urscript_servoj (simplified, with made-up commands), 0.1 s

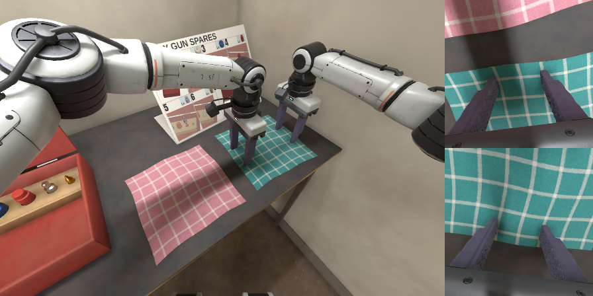R joints 83 25 -82 56 78 -91 -88, 613 -229 14, 4 -6 -100, 87 49 0, 66. L joints 101 -7 -116 59 -66 72 -1, 516 -59 14, 1 -2 -100, 87 49 0, 67. Torso joints 278. Head 0 48. Camera 148 0 446, 67 0 -74, 0 -100 0
right: servoj([1.4539, 0.4319, -1.4396, 0.9853, 1.3699, -1.5809, -1.5340])
right: rq_move(123)
left: servoj([1.7613, -0.1162, -2.0268, 1.0353, -1.1465, 1.2481, -0.0158])
left: rq_move(122)
set_torso([0.278])
set_head([-0.0019, 0.8360])

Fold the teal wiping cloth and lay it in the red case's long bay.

right: servoj([1.4497, 0.4275, -1.4386, 0.9777, 1.3731, -1.5801, -1.5380])
right: rq_move(137)
left: servoj([1.7550, -0.1209, -2.0287, 1.0264, -1.1484, 1.2455, -0.0188])
left: rq_move(142)
